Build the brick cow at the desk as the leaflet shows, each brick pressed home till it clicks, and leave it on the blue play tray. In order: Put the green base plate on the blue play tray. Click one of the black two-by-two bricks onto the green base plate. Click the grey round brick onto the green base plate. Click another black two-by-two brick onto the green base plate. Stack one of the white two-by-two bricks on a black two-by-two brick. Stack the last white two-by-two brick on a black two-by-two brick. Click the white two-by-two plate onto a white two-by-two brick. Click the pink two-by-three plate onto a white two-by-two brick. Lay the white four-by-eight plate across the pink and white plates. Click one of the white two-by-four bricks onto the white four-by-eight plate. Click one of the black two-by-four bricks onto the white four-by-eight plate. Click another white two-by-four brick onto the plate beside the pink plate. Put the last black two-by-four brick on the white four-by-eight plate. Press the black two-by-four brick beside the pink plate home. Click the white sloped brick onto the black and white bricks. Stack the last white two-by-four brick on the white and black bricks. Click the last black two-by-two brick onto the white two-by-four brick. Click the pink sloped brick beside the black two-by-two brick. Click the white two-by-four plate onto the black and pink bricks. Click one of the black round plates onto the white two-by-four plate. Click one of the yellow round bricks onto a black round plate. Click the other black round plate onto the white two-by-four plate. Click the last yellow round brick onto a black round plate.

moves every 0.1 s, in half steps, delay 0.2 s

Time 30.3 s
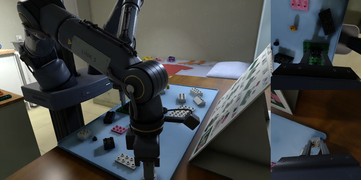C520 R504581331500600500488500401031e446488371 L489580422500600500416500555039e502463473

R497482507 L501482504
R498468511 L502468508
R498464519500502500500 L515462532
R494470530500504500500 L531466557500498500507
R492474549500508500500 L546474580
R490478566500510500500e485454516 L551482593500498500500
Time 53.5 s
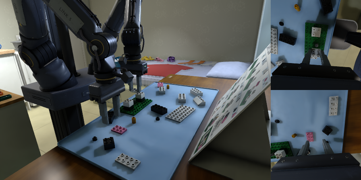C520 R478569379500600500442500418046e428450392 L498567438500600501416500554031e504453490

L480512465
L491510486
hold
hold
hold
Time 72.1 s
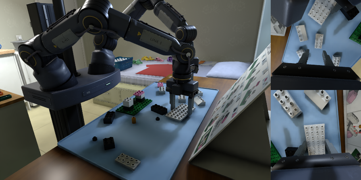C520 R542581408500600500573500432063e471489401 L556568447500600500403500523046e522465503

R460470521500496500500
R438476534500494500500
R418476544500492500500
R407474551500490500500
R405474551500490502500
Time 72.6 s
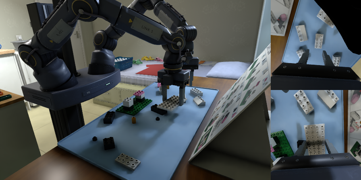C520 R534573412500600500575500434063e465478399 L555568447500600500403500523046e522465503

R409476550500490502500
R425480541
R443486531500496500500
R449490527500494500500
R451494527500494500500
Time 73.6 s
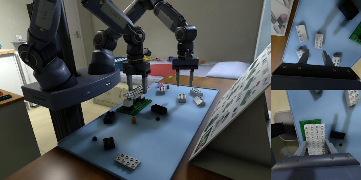C520 R500566431500600500582500443063e448456402 L555568447500600500403500523046e522465503

R493502504
hold
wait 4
R498504500e505508493 L495504495
R498508500 L489512488
R498510502 L483522479
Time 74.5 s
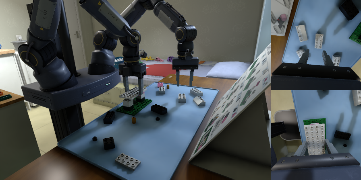C520 R496568433500600500583500445063e448455403 L555568447500600500403500523046e522465503

L480526474
R498502500 L483524477
R495500497 L486518485
R496500499 L492508491
R496500501
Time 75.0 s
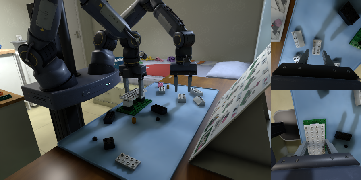C520 R496569433500600500583500445063e449457402 L552573443500600500403500523046e522468498

R500500502
R502502500
R500504500
R500508500
R498516500
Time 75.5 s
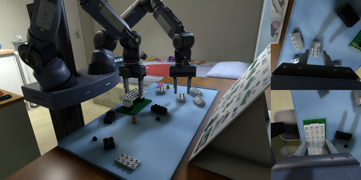C520 R496569433500600500583500445063e449457402 L551575441500600500403500523046e522469497

R498524500
R498526500
L500500500
R498518500
hold
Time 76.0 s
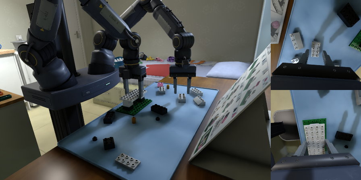C520 R496571433500600500583500445064e450457402 L551575441500600500403500523046e522469497

hold
L500510498
L500520498
L500526498
R498516500500500500510 L500524500
R498508500500500500504 L498518500
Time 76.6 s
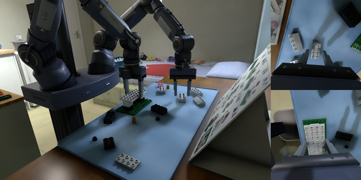C520 R496571433500600500583500445063e450457402 L551578441500600500403500523046e523470496

R498500500 L498510500
R498498500
hold
R498498500500500500504 L498496500500502500460
L498498500500502500460
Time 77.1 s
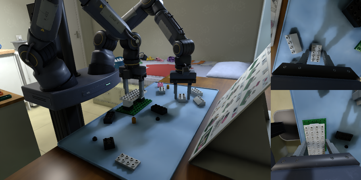C520 R496571433500600500583500445067e449457402 L551582441500600500403500523046e524473494

L498500500500500500460
L498500500
L498498500500500500469
hold
R498496500 L498496500
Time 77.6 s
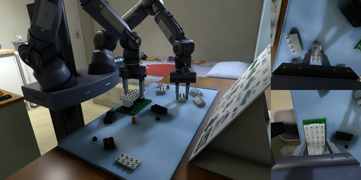C520 R496570433500600500583500445071e449457402 L551582441500600500403500523031e524473494

R498484498 L496482499
R498470492500502498506 L491468498
R497466466500506498500 L485462497500502498500
R497470437500510500500 L474466495500504500500
R498482413500512500500 L456468487500508500500
R499494400500514500500 L435468481500512500500
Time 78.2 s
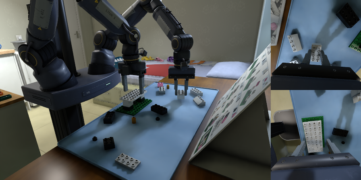C520 R496565428500600500582499442077e445455401 L549576440500600500403500524031e522469496

R498498394500516500500 L413468476500516500500
R498500394500516500500 L400470472500518500500
R498498396500516500500 L395470469500518500500e470474486
R498498396500516500500 L391470470500518500500
R498498406500514500500 L394474472500518500500
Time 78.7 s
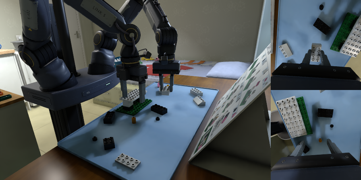C520 R496563402500600500574500432077e436455391 L529568434500600500407500536031e515461494

R499500412498514500500 L391478470500520502500
R500500433498510498500 L398484471500518502500
R499498457500508498500 L411494476500516500500
R500498480500504500500 L431504482500512500500
R499498494 L454512487500508500500
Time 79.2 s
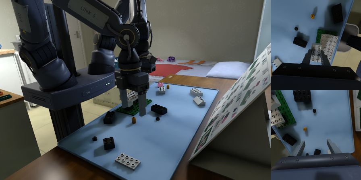C520 R496563380500600500565500424077e432458384 L503563426500600500414500551031e506456489

L479512496
R500498502
hold
L500498502
hold
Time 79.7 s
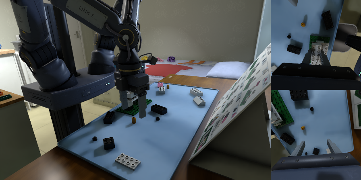C520 R496563378500600500564500423077e432459383 L494565424500600500416500555031e503456484

hold
L500498502
R501498504
hold
L500500502
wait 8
L498504500
L498508500500502500500
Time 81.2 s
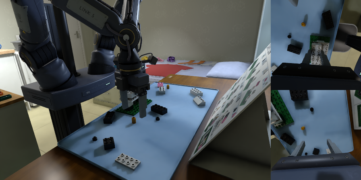C520 R496563379500600500564500423077e432459383 L495565424500600500416500555031e503456484

L498508500
L498506500
L498502502
L501500504
hold
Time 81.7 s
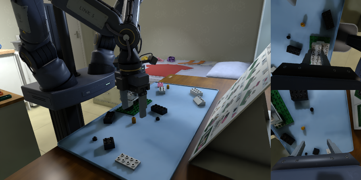C520 R496563379500600500564500423077e432459383 L495566424500600500417500556031e503457483

L500500500
L498500500
L497500503
L497504503
L498508500
L498516500
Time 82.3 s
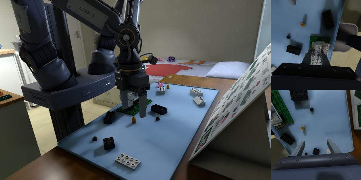C520 R496563379500600500564500424077e432459383 L495566424500600500417500556031e503457483

L498524500
L498524500
hold
hold
hold
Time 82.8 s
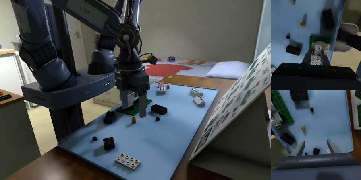C520 R496563379500600500564500424077e432459383 L495567424501600500417500556031e503457482

hold
L498510502498500500510
L498500502498500500508
hold
L498498502
L498498502500500500500
L500494502
L500482500
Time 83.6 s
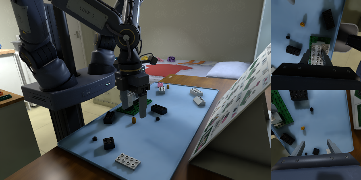C520 R496563379500600500564500423077e432459383 L495568424500600500417500556040e503457482

R499500504 L503468503500498500500
R507502515 L521464512500492500500
R516506527 L548470522500486500507
R531514547 L574484531500478500500
R540518563 L590496538500474500500
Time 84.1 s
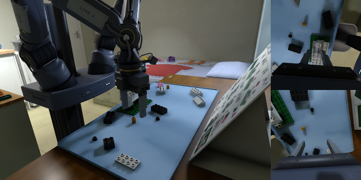C520 R496563380500600500564500423077e433459384 L496562425500600500416500554039e503455486

R549522577 L597508542500472500500
R552522581 L595516543500472500500
R553524583 L595522541500472500500
R555524582e562530532 L597524541500470500500
R549522577e556530531 L595522541500470498500
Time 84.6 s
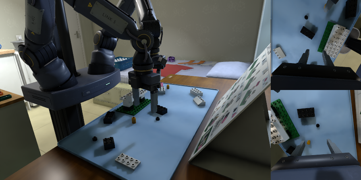C520 R507568396500600500564500423077e445463389 L519562434500600500406500534046e509455495

R543520568e550528532 L595522541500472498500
R531514551e536520527 L592520539500472500500
R522510536e527516519 L595522541500472500500
R510504518e514510509 L594522539500472498500
L592522539500472498500
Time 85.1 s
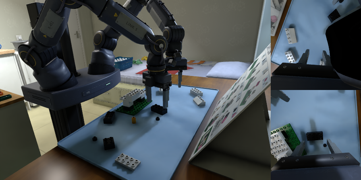C520 R519574414500600500564500423077e458469398 L544568444500600500400500508046e517461500

R498500500 L586520537500474500500
L579518532500476500500
L558512524500482498500
L541508518500488498500
L518502508
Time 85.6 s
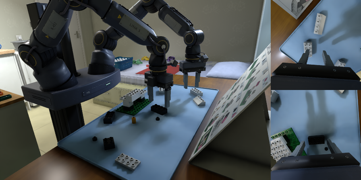C520 R521575416500600500564500423077e460470399 L568574454499600500401499484046e525470503

L505500503
hold
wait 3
R498498498 L496498499
hold
L498498498
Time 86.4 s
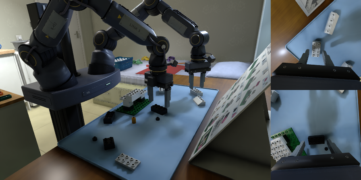C520 R521575416500600500564500423077e460470399 L573575456500600500402500479046e527473503

hold
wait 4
R498510498
R500522498
R500528498
R498524500
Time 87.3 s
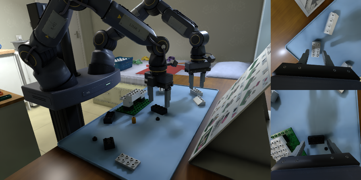C520 R521576416500600500564500424077e460470399 L573575456500600500402500479046e527473503

R498516500
R498510500500502498460
R498504500500502498460
R498500500500500500460
hold
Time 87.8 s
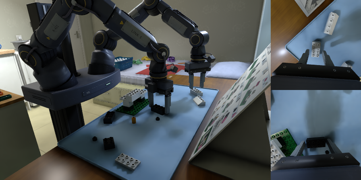C520 R521581416500600500564500423077e462473399 L573575456500600500402500479046e527473503

R498498500500500500460
R498498500500500500490
R498496500500500500490
R496482501500502500490
R490464502500508500500
R475440509500524500500
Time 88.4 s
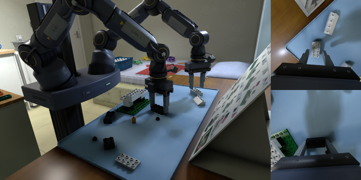C520 R521581416500600500564500423063e462473399 L573575456500600500402500479046e527473503

R461422517500542500500
R449412519500552500500
R443416520500556500500
R441444521500560500500
R440474523500564502500
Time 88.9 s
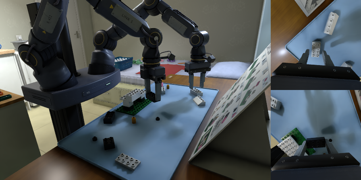C520 R514566419500600500541500409063e453460402 L573575456500600500402500479046e527473503

R440492523500566502500
R438498524500564500500
R438498524500564500500
R440500523500564500500
R449506519500556500500
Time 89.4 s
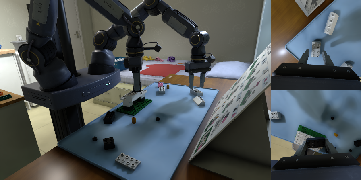C520 R499558425500600500486500401063e441448409 L573575456500600500402500479046e527473503

R456514516500544500500
R473526510500526502500
R487534505
R496524501500502500500
hold
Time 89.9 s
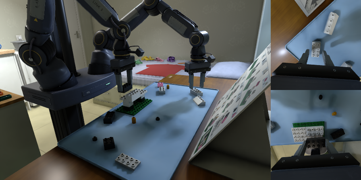C520 R487560429500600500446500416063e437444415 L573575456500600500402500479046e527473503

hold
hold
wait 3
R503504497
R509508496
R509508496
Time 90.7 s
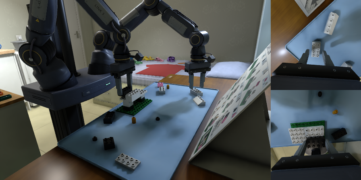C520 R487564429500600500445500417063e440445415 L573575456500600500402500479046e527473503

R503504497 L498500500
R496502501 L498508498
L497520497
R497500503 L500526498
R500500502 L498524500
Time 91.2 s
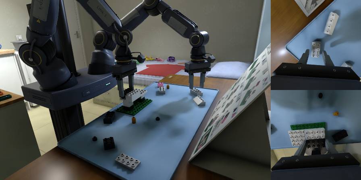C520 R489566428500600500445499417063e442446415 L573575456500600500402500479046e527473503

R500500500 L498516500
R497500497 L498510500
R495504497
R498508500
R498514502
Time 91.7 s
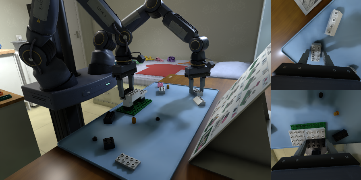C520 R488566429500600500445500417063e442446415 L573581456500600500402500479046e529476502

R498522502
R498524502
hold
hold
hold
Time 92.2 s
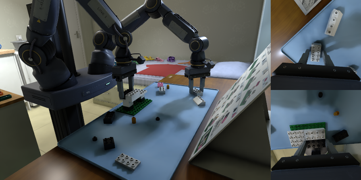C520 R488567428500600499445499417063e443446415 L573581456500600500402500479046e529477501

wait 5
R498508500502502500510e504506491 L500498500
R498500500502502500508e500502490 L500498500502500500460
Re499502494 L498498500502500500460
L498496500500500500460
hold
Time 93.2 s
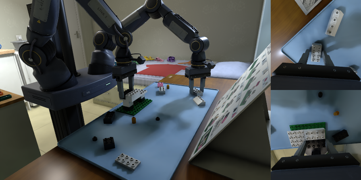C520 R488567428499600500444499417063e442447415 L573582456500600500402500479046e529477501

R498496500 L498498500500500500469
hold
R498496500 L498496500
R498482500 L494482501
R495466497500496500500 L489468498500502498500
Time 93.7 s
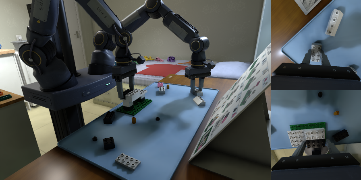C520 R488567428500600500444500417071e442447414 L573581456500600500402500479031e529477501

R484464483500488500500 L481464496500504500500
R470472466500480500492 L471466496500508500500
R458486450500470500500 L452472494500514500500
R452494439500464498500 L432472490500520500500
R450506437500462500500 L411474484500526500500
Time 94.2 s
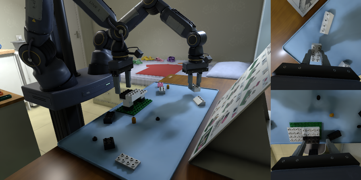C520 R485560424500600500453500412071e435444412 L569574455500600500401500483031e526472503

R452520441498464500500 L396474484500530500500
R458546450498470500500 L388474483500532500500
R469564462500476500500 L390476485500532502500
R478562474500484500500 L390478483500534502500
R484546485500490500500 L390476483500534502500
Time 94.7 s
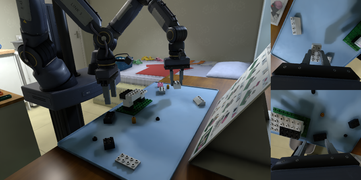C520 R473567409500600500482500402063e427444403 L544568451501600500400501508031e517460504

R492524493 L388476485500532500500
R498508498 L390476485500532500500
L390476483500532500500e474480495
R498498500 L392478482500532502500e476484493
L407488487500528502500e481488486
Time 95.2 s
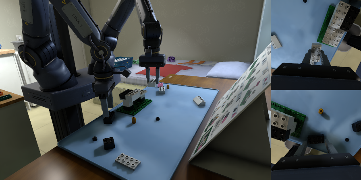C520 R471575406500600500488500401063e433448399 L516562447501600500407501537031e507451504

L422500490500524502500
L452518494500514500500
L479530496
L494524499
L498508500
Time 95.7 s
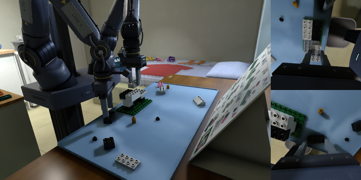C520 R471575406500600500488500401063e433448399 L497561444500600500416500555031e503448500

hold
hold
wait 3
L501504494498502500500
L501510487
L500510490500502500500
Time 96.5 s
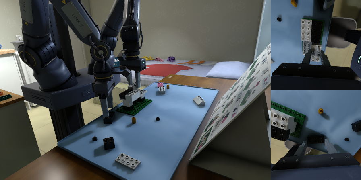C520 R471575406500600500488500401063e433448399 L497564444500600500416500555031e503449498

R500500500 L499506494
R500504500500498500500 L498502502
R500510500 L501500504
R500514500
R500512500 L502500500
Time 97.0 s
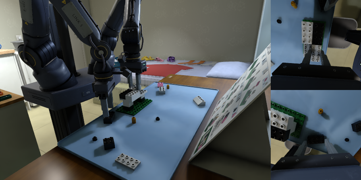C520 R471575406500600500488500401063e433448399 L497566442500600500417500556031e504451495

R500508502 L498500500
R500504502 L497500503
L497504503
L498508500
L498516500
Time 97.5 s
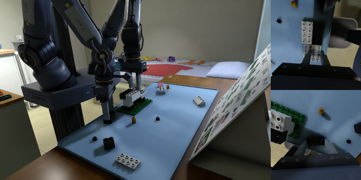C520 R471578406500600500489500401063e436450399 L497566442500600500417500556031e504451495

L498524500
hold
L498518502
hold
hold
